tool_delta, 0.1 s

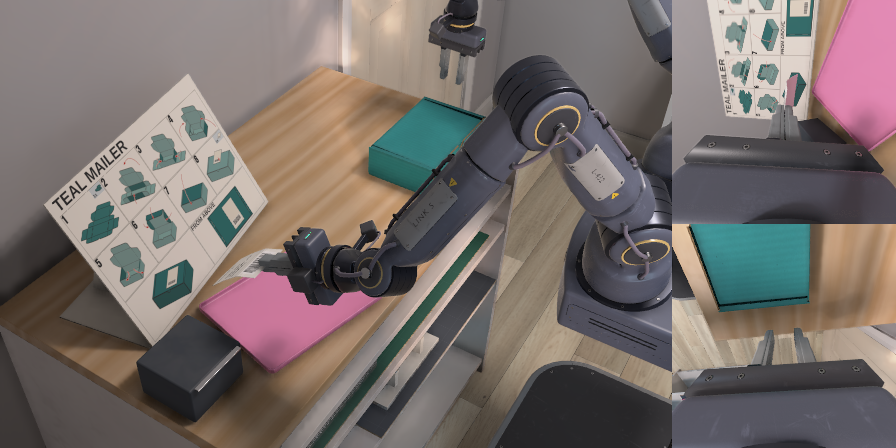R 251 917 1577, -3 100 2, -83 -3 55, 28. L -108 876 933, -78 39 49, 33 92 -20, 0. Base. Camera 1040, 0 65 76, 100 0 0

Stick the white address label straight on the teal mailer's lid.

R500500500 L566497512501499499501 B500500500
